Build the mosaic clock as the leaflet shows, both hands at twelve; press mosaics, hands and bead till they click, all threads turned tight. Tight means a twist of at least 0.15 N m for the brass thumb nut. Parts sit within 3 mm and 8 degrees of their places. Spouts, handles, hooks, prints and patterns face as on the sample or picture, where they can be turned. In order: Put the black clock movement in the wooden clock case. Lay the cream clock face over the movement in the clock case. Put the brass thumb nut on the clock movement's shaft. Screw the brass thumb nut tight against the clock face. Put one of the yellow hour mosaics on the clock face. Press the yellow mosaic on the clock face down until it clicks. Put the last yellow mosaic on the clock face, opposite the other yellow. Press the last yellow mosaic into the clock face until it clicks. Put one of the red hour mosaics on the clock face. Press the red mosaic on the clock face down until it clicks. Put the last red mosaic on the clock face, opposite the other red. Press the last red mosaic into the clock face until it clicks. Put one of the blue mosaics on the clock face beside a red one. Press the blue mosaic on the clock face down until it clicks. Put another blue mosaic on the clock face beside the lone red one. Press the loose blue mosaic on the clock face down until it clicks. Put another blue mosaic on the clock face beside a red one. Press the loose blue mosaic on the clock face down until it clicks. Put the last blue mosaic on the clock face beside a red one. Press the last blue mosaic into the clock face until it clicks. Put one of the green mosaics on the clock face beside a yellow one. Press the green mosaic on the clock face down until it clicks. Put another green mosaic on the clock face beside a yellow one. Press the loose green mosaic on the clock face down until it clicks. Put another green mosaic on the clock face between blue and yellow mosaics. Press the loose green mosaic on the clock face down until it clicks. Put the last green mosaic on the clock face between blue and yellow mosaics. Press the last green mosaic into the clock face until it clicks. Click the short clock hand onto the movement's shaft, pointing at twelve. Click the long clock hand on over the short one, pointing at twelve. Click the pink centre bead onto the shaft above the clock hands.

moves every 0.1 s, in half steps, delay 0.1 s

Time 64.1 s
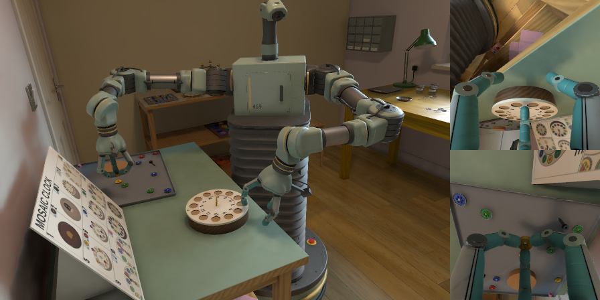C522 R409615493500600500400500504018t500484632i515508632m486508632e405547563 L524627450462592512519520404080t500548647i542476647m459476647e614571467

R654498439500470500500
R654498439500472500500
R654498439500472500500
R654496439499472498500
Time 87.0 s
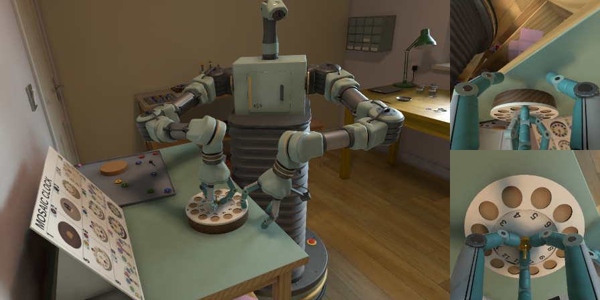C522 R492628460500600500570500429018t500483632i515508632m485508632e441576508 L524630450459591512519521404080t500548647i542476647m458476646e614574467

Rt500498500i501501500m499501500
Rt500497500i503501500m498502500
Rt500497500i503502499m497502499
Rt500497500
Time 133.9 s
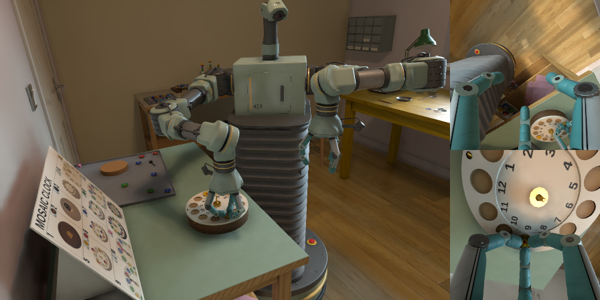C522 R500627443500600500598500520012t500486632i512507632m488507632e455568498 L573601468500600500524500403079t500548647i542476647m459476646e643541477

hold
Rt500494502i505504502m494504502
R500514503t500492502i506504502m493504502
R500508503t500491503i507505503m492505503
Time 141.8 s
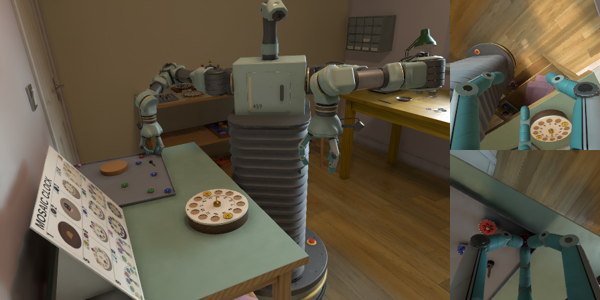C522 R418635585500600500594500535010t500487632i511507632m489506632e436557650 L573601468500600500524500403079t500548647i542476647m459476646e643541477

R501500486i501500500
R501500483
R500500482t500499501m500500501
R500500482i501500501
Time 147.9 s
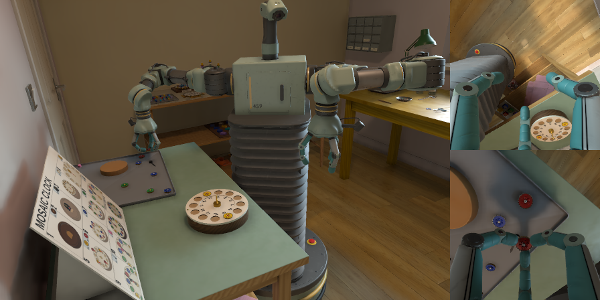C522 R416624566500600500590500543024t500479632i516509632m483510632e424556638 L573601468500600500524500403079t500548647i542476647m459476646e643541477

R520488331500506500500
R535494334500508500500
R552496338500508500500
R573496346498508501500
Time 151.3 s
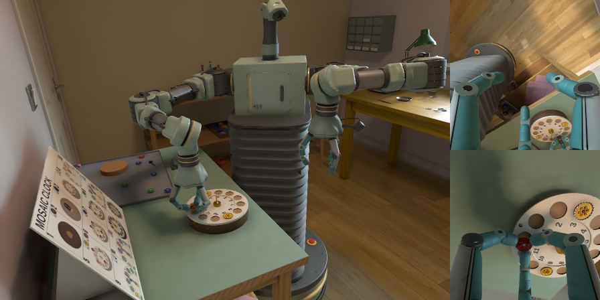C522 R476625451500600500597500523024t500479632i516508633m483510632e435562509 L573601468500600500524500403079t500548647i542476647m459476646e643541477

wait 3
R501500502m502498499
R501504502
R503510503
R503512503t500503499i496497497
R503512503
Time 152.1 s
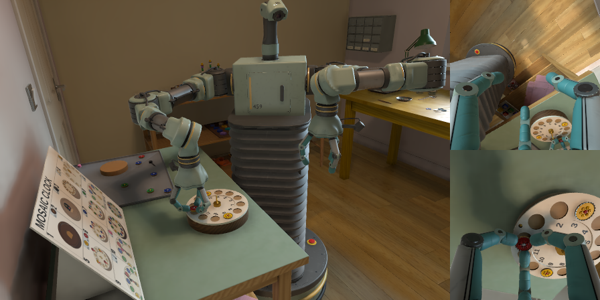C522 R476626451500600500597500523024t500478632i516508633m483509632e436562509 L573601468500600500524500403079t500548647i542476647m459476646e643541477

R500510503t500502499i497498498
Rt500501500i499499500m501500500
Rt500499500i501500501m499500500
Rt500498500i502501500m498501500
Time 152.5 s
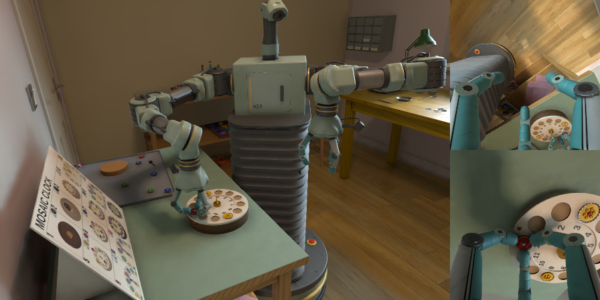C522 R476628451500600500597500523024t500478632i516508633m483509632e436563509 L573601468500600500524500403079t500548647i542476647m459476646e643541477

Rt500497500i502501500
Rt500499500m498501500
Ri503502500m499501500
Rm499501500
Ri502502500
hold
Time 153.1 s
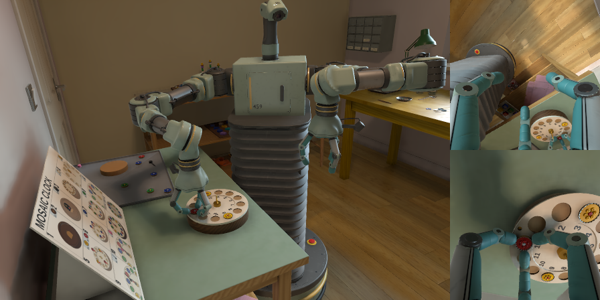C522 R476628451500600500597500523030t500476632i520511633m480511632e436564509 L573601468500600500524500403079t500548647i542476647m459476646e643541477

Rm500501501
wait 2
R501490502
R500486500t500504501i496498500m504498500
R500484500t500505501i495498500m505497500
Rt500505500i495497500
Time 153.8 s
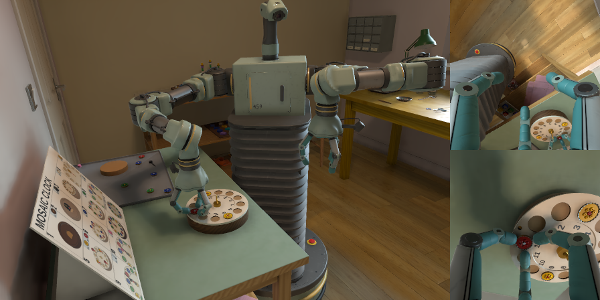C522 R476627451500600500597500523030t500477632i520511633m481511633e436563509 L573601468500600500524500403079t500548647i542476647m459476646e643541477

Rt500504500i495497500m505497500
Rt500504500
Rt500501500i499500500m501499500
Rt500503497i494497496m506497496
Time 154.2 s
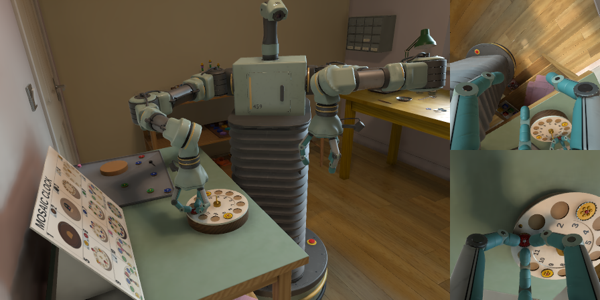C522 R476626451500600500597500523017t500483633i514508633m486508633e436562509 L573601468500600500524500403079t500548647i542476647m459476646e643541477

Rt500502500i499499500m501500500
Rt500503498i496497497m504497497
Rt500505498i493496496m506496496
Rt500500501i502501501m498501501
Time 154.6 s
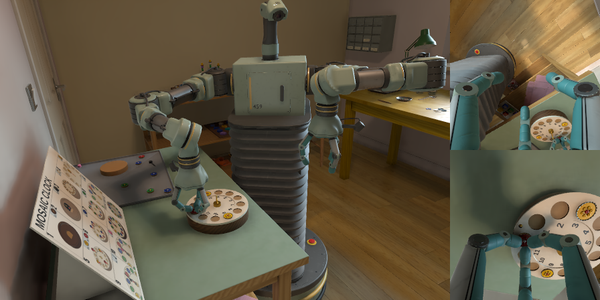C522 R476626451500600500597500523010t500486632i511506631m489506632e436562509 L573601468500600500524500403079t500548647i542476647m459476646e643541477

R500500503
R500506503
R500512503
R500516503
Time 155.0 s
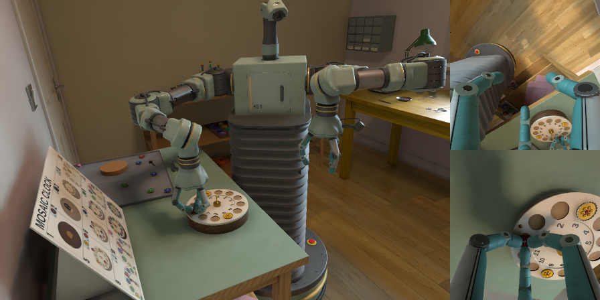C522 R476627451500600500597500523012t500486633i512507632m488507632e436563509 L573601468500600500524500403079t500548647i542476647m459476646e643541477

R500518503t500499501
R500520503
hold
Rt500493502i505503502m494503502
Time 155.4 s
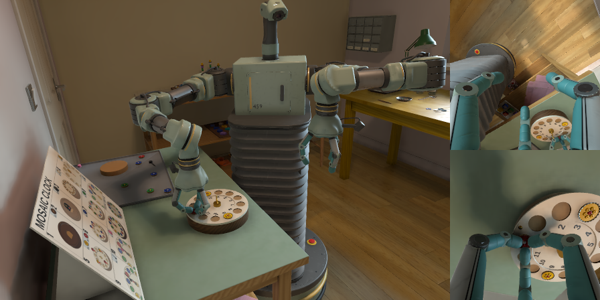C522 R476628451500600499597500523012t500486631i512507631m488507631e436563509 L573601468500600500524500403079t500548647i542476647m459476646e643541477

R500514503t500491502i506504502m493504502
R500506503t500490503i507505503m492504503
R500492503t500490504i508505504m492504503
R498480504t500492505i507505504m495503502
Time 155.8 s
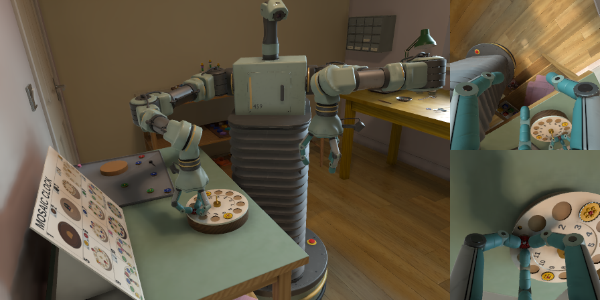C522 R476628451500600499597500523020t500482630i515508630m484509632e436564509 L574601468500600500524500403079t500548647i542476647m459476646e643541477

R500474503i506504504m501500500
R500474503t500503500i500500501
R500482503t500505498i497498499
R500490503
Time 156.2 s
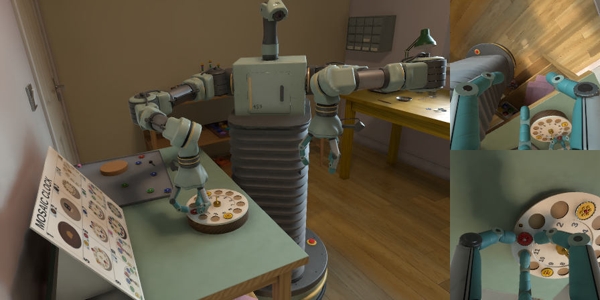C522 R476625451500600500597500523032t500475634i521512634m481511633e436562509 L573601468500600500524500403079t500548647i542476647m459476646e643541477

Rt500502499
hold
hold
R498496507
R493494514
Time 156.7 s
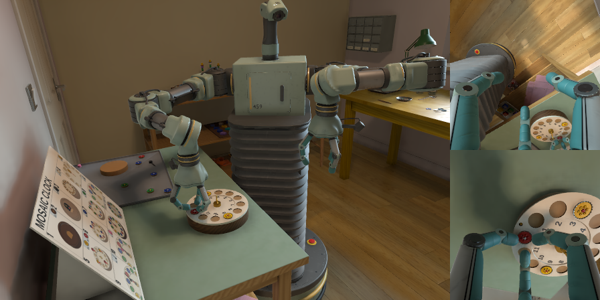C522 R476625451500600500597500523026t500480633i518510633m482511633e436561509 L573601468500600500524500403079t500548647i542476647m459476646e643541477

R484492533
R469492556500502500500
R452494587
R437496611500504500500t500495500i504502500m496502500
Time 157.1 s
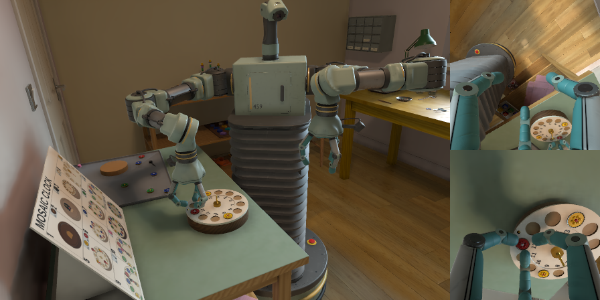C522 R473624456500600500597500523026t500480633i518510633m482511633e432561512 L573601468500600500524500403079t500548647i542476647m459476646e643541477

R426498631502506499500
R418498641502506499500
R412498646502508499500
R408498644501510502500
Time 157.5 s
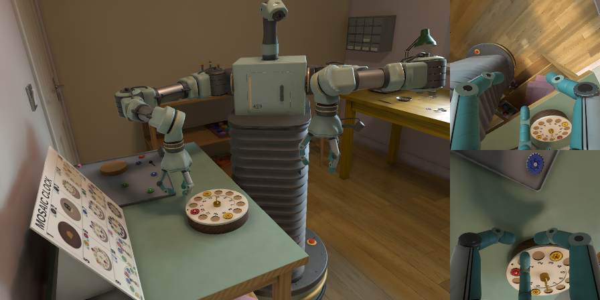C522 R461624477501600500598500520034t500475633i522512633m478512633e418561529 L573601468500600500524500403079t500548647i542476647m459476646e643541477

R404498640501512502500
R402498637501514502500
R397498635502514499500
R396498633502514499500
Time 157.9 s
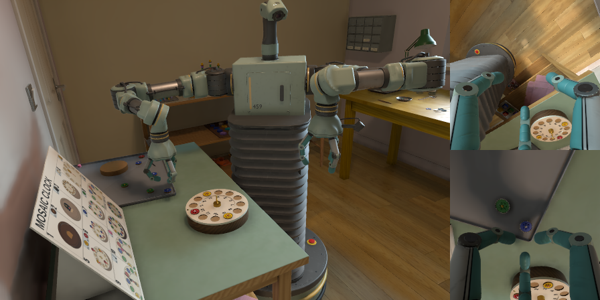C522 R445624499500600500599500513035t500475633i522512633m478513633e406561554 L573601468500600500524500403079t500548647i542476647m459476646e643541477

R396498633500516500500
R396498633501516502500
R402496637501516502500
R407496640501516502500
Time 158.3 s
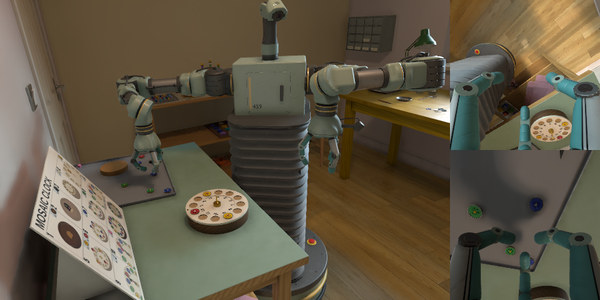C522 R428624521500600500600500505035t500475633i522512633m478513633e403559583 L573601468500600500524500403079t500548647i542476647m459476646e643541477

R417496645500514500500e537488664
R425498651500514500500e550492658
R437498656500514500500e564492652
R448498660501512502500e574488645
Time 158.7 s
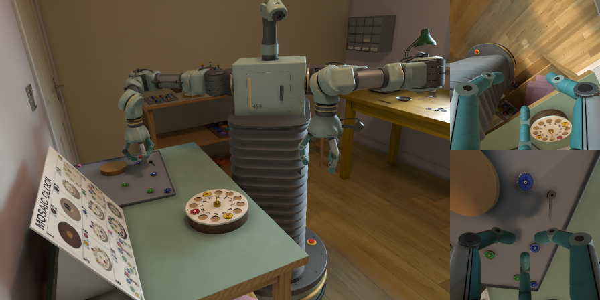C522 R414624544501600500600499496035t500475633i522512633m478513633e408557611 L573601468500600500524500403079t500548647i542476647m459476646e643541477

R457502657501512502500e580482634
R462508648501510502500e580484616
R469520623e567494585
R478532591500506500500e549498559
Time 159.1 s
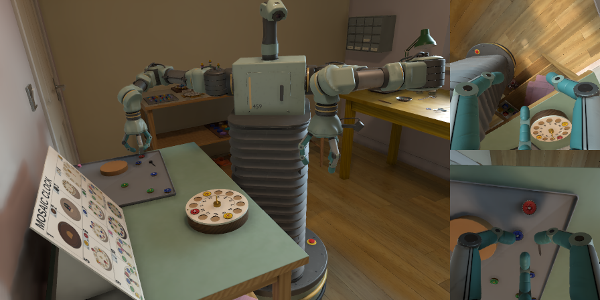C522 R406625569500600500599500490035t500475633i522512633m478513633e421554634 L573601468500600500524500403079t500548647i542476647m459476646e643541477

R488532553e526506530
R495524525
R501514510
hold
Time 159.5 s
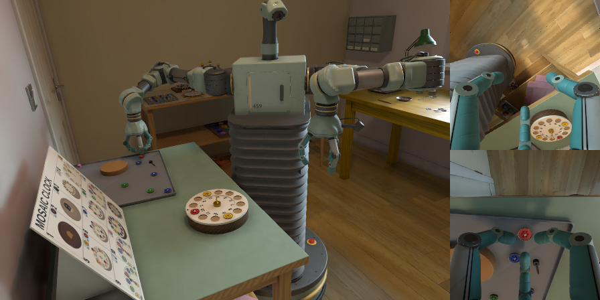C522 R404630578501600500599499488035t500475633i522512633m478513633e427555642 L573601468500600500524500403079t500548647i542476647m459476646e643541477

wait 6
R503496500
hold
hold
R503498500
hold
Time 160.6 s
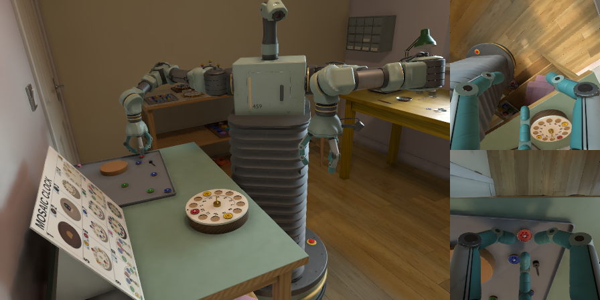C522 R404630578500600500599500488035t500475633i522512633m478513633e427555642 L573601468500600500524500403079t500548647i542476647m459476646e643541477

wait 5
R501502502500506500500
R501510502500512500500
R501522502500514500500
R501530502500514500500
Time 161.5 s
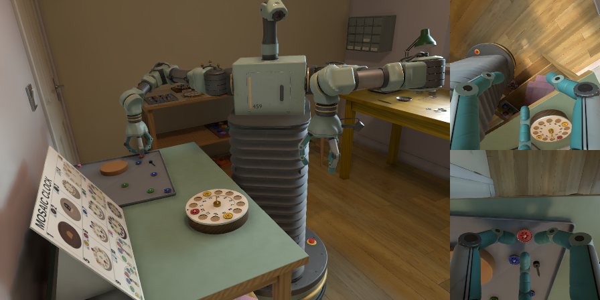C522 R404631578501600500599499486035t500475633i522512633m478513633e427555642 L573601468500600500524500403079t500548647i542476647m459476646e643541477

R503530503
R501522502
hold
R501502502
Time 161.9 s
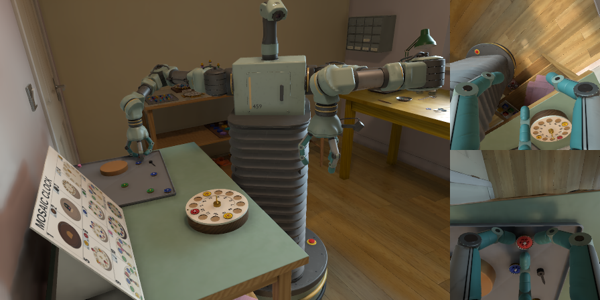C522 R404636578501600500598499480035t500475633i522512633m478513633e427557641 L573601468500600500524500403079t500548647i542476647m459476646e643541477

R501500502
Rt500505500i496498500m504498500
Rt500506500i495498500
Rm504498500
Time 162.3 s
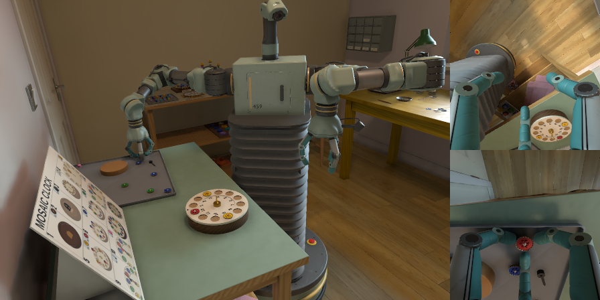C522 R404637578501600500598499479031t500477632i521512633m479512633e427558641 L573601468500600500524500403079t500548647i542476647m459476646e643541477

Rt500503500i496498500m504498500
Rt500503500i496497500m504498500
Rt500499499i498499499m501499499
Rt500501498i496498497m504498497
hold
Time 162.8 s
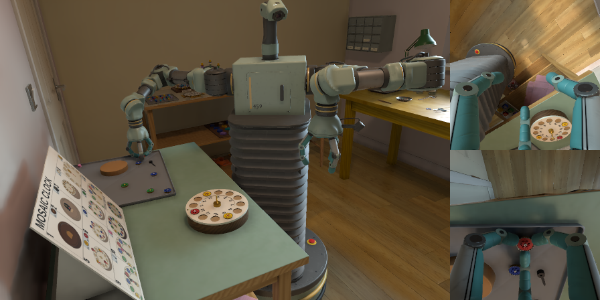C522 R404637578501600500598499479025t500480632i518510633m482510633e427558641 L573601468500600500524500403079t500548647i542476647m459476646e643541477

Rt500503499i496498498m504498498
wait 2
R501492502
R503482500
R503460497
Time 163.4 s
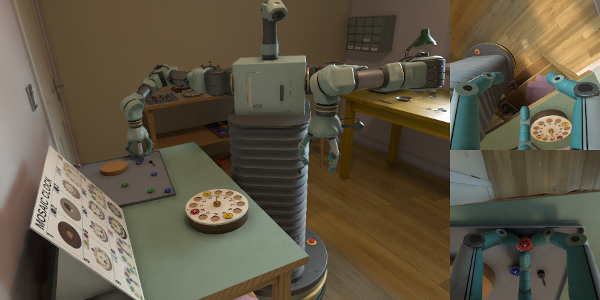C522 R404636578501600500598499480024t500480632i517510632m483510632e427558641 L573601468500600500524500403079t500548647i542476647m459476646e643541477

R507438486e497482497
R516424451501498502500e476488473
R527426413501496502500
R537446375500492500500
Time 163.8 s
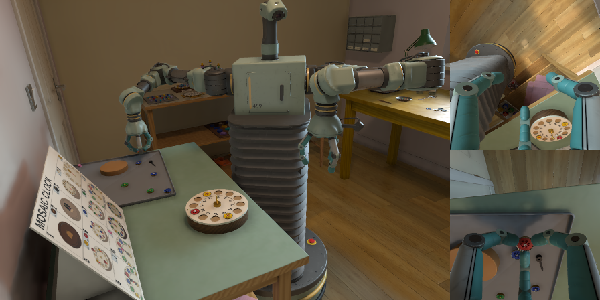C522 R405627574500600500598500480024t500480632i517510632m483510632e426555641 L573601468500600500524500403079t500548647i542476647m459476646e643541477

R544466353500490500500
R553484342500486500500
R563492341500484500500
R576496346500482500500
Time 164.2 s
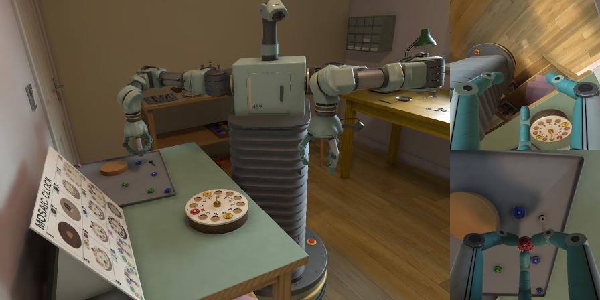C522 R412622550500600501599500486024t500480632i517510632m483510632e414556623 L573601468500600500524500403079t500548647i542476647m459476646e643541477

R589496353499480498500
R600496359499478498500
R610496367499476498500e474512318
R619496375498474501500e488508316
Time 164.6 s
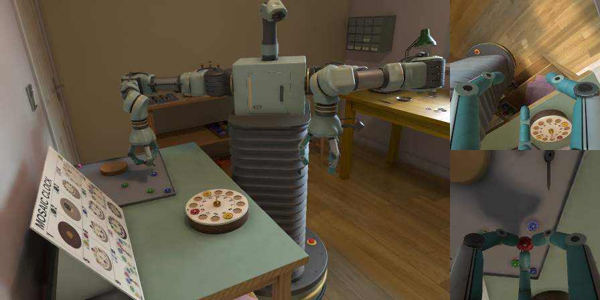C522 R426622526500600501600500497024t500480632i517510632m483510632e404558596 L573601468500600500524500403079t500548647i542476647m459476646e643541477

R626496382498474501500e504504316
R636498394498472501500e519504316
R641498403499472498500
R649498415499474498500
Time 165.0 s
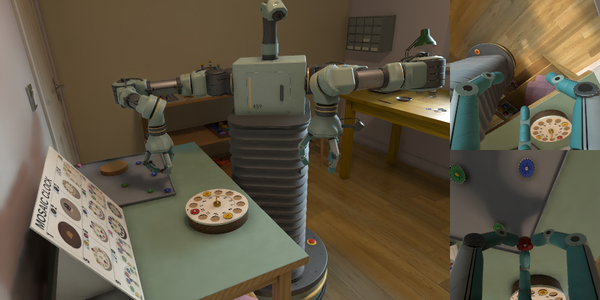C522 R446622507500600501599500512024t500480632i517510632m483510632e404559567 L573601468500600500524500403079t500548647i542476647m459476646e643541477

R654496421499474498500i496497498
R657496424499476498500
R655496423500476500500
R651498418500478500500
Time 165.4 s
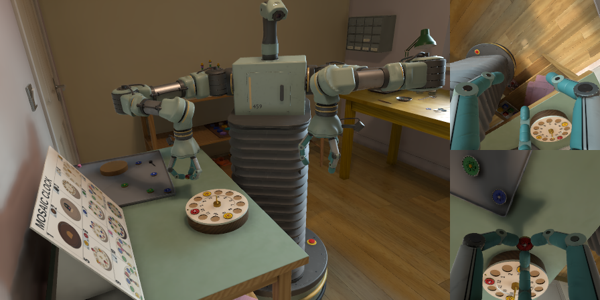C522 R470622493500600500596500526024t500480632i517509632m483510632e412561538 L573601468500600500524500403079t500548647i542476647m459476646e643541477

R646498412500480500500
R639498407499482498500
R629500408499486498500
R610504420499488498500
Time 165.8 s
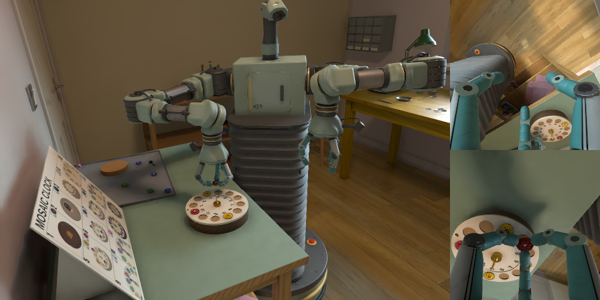C522 R494622479500600501593500537024t500480632i517509632m483510632e430562514 L573601468500600500524500403079t500548647i542476647m459476646e643541477

R588508436
R555512460
R528514481497498500500
hold
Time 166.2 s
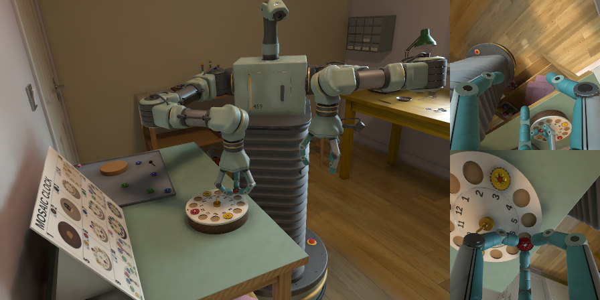C522 R508624468500600501591500541024t500480632i517509632m483510632e446563502 L574601468500600500524500403079t500548647i542476647m459476646e643541477

hold
hold
hold
hold
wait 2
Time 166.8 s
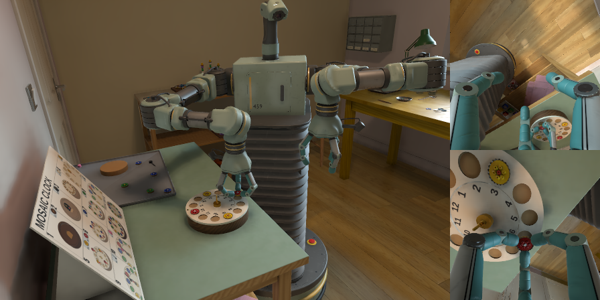C522 R508625468500600500591500541024t500480632i517509632m483510632e447564501 L574601468500600500524500403079t500548647i542476647m459476646e643541477

R497498503
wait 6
R498502504
R498506504m503497499
R498510504
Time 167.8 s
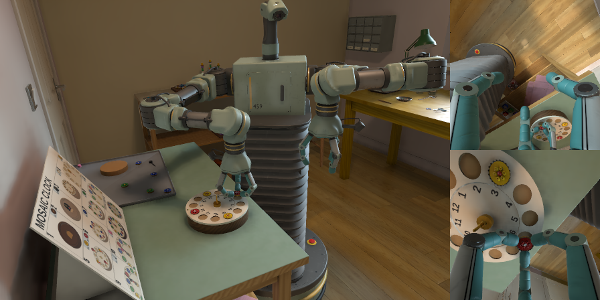C522 R508625468500600500591500541024t500480632i517509632m483509632e446564502 L573601468500600500524500403079t500548647i542476647m459476646e643541477

R500514503
R500514503
R500510503t500502499i497498499m503499499
Rt500501500i499499500m501500500
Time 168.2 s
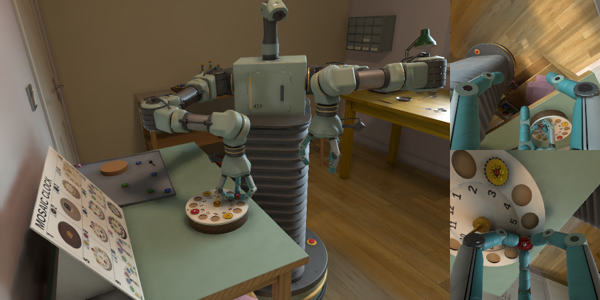C522 R508628468500600500591500541023t500480632i517509632m482509633e446565502 L573601468500600500524500403079t500548647i542476647m459476646e643541477

R500500503t500499500i501500500m499500500
Rt500498500i502501500m498501500
Rt500497499i502501499m497501499
Rt500498500
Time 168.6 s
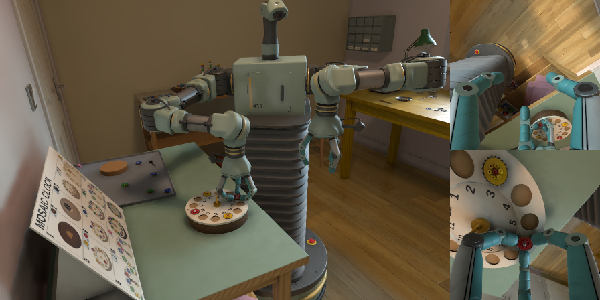C522 R508628468500600500591500541027t500479632i518510633m481509633e446566502 L573601468500600500524500403079t500548647i542476647m459476646e643541477

R498498501i501501500m499501500
Rm500501500
Rm500501500
Ri501501500m500501500
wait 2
R500492503
R501486502t500504500i497498500m504498500
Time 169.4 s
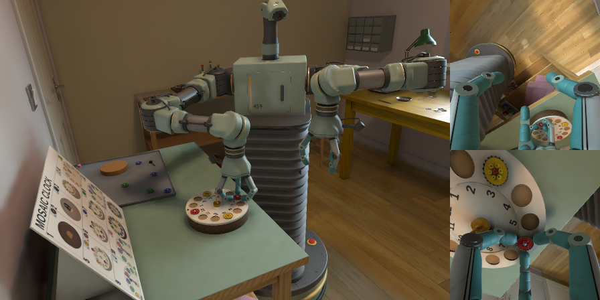C522 R508628468500600500591500541031t500477632i520511632m480511632e446566502 L573601468500600500524500403079t500548647i542476647m459476646e643541477

R501484502t500505500i496498500
Rt500505500m504498500
Rt500504500i496498500m504498500
Rt500503500i496498500m504498500
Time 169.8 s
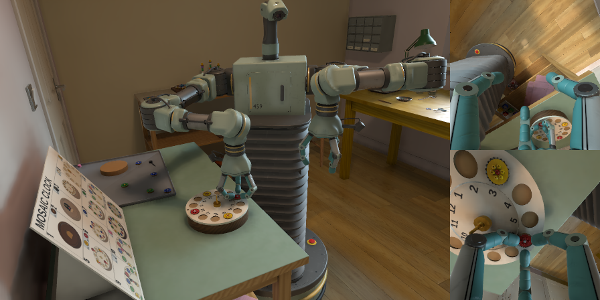C522 R508627468500600500591500541022t500482632i517510632m484509632e447565502 L574601468500600500524500403079t500548647i542476647m459476646e643541477

Rt500501500i498499500m501499500
Rt500504497i494496496m506496496
Rt500502500i498499500m501499500
Rt500503498i495497497m506497497
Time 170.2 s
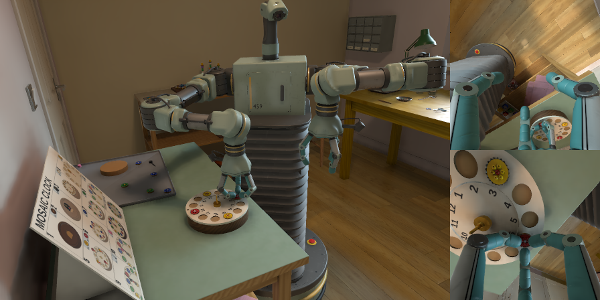C522 R508627468500600500591500541012t500486631i512507631m488507631e447565502 L573601468500600500524500403079t500548647i542476647m459476646e643541477

Rt500499502i501501502m499501502
Rt500499501
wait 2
R500502503
R500506503
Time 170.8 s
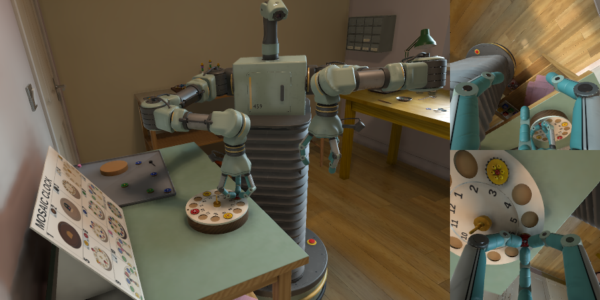C522 R508627468500600500591500541013t500485632i512507632m488507632e447565502 L573601468500600500524500403079t500548647i542476647m459476646e643541477

R500512503
R500516503
R498520504
R498522504t500500501
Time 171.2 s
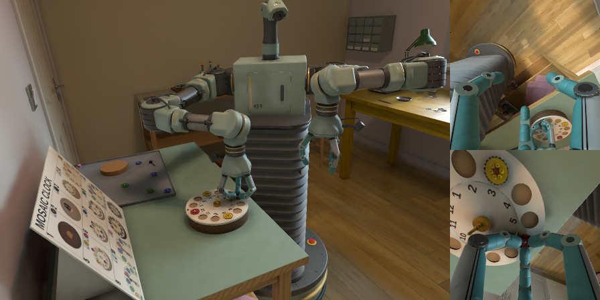C522 R508627468500600500591500541013t500486632i512507632m488507632e447565502 L573601468500600500524500403079t500548647i542476647m459476646e643541477

Rt500499501
Rt500500501i499499500m501499500
R497514503t500499502i500500501m500500501
R497508503t500496502i503502502m497502502
R497496503t500495502i505503502m495503502
R497484503t500494502
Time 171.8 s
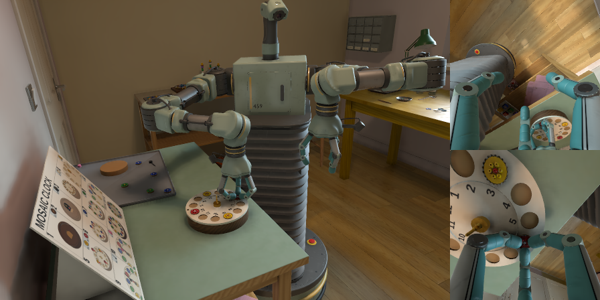C522 R508628468500600500591500541013t500485630i513507631m488507631e447566502 L574601468500600500524500403079t500548647i542476647m459476646e643541477

R498478504t500494503i505503502m494504502
R500474503m497502501
Rt500500501i501500500m499501500
Rt500501500
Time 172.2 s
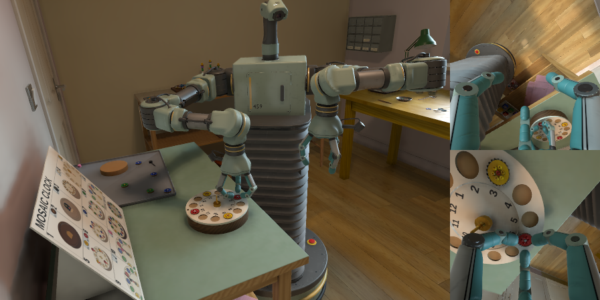C522 R508626468500600500591500541026t500479633i518510632m482510633e446564502 L573601467500600500524500403079t500548647i542476647m459476646e643541477

hold
Ri499500500
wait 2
R494496505
R487494509
